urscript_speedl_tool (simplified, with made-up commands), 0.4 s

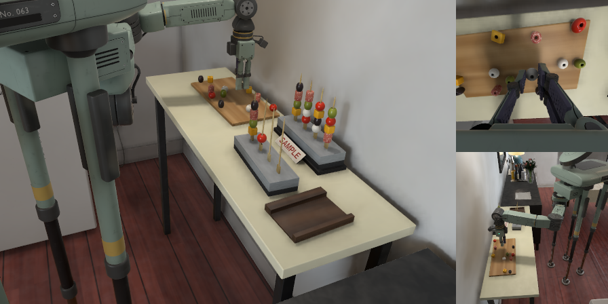R 60 512 1272, 1 100 0, 34 0 -94, 22. Base. Camera 598, 2 53 85, 100 -4 0

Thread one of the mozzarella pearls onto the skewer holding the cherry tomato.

speedl(in_tool([-0.055, 0.143, -0.169, 0.00, 0.00, 0.00]), a=5)
rq_move(209)
set_base([0.000, 0.000, 0.000])
